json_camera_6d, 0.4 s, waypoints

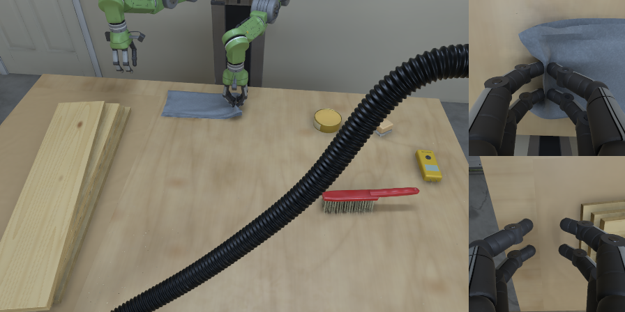R -404 -341 1397, 1 70 72, -11 71 -69, 31, tips 19 -23 147, 18 23 146, -18 23 147, -18 -23 147. L 4 -214 1435, 0 69 72, -100 -6 6, 0, tips 18 7 147, 18 -9 148, -18 -8 147, -18 8 147. Camera 1784, 0 -69 -72
{"right": {"position": [-0.404, -0.341, 1.397], "rotation": [0.994, 0.077, -0.083, -0.113, 0.714, -0.691], "gripper": 0.031, "thumb": [0.019, -0.023, 0.147], "index": [0.018, 0.023, 0.146], "middle": [-0.018, 0.023, 0.147], "ring": [-0.018, -0.023, 0.147]}, "left": {"position": [0.004, -0.214, 1.435], "rotation": [-0.081, 0.719, -0.691, -0.997, -0.057, 0.058], "gripper": 0.000, "thumb": [0.018, 0.007, 0.147], "index": [0.018, -0.009, 0.148], "middle": [-0.018, -0.008, 0.147], "ring": [-0.018, 0.008, 0.147]}}

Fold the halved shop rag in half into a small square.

{"right": {"position": [-0.403, -0.341, 1.397], "rotation": [0.994, 0.077, -0.083, -0.113, 0.713, -0.692], "gripper": 0.031, "thumb": [0.019, -0.023, 0.147], "index": [0.018, 0.023, 0.146], "middle": [-0.018, 0.022, 0.147], "ring": [-0.018, -0.022, 0.147]}, "left": {"position": [0.016, -0.264, 1.382], "rotation": [-0.096, 0.722, -0.686, -0.995, -0.068, 0.068], "gripper": 0.000, "thumb": [0.018, -0.020, 0.131], "index": [0.018, 0.029, 0.122], "middle": [-0.018, 0.029, 0.122], "ring": [-0.018, -0.028, 0.123]}}
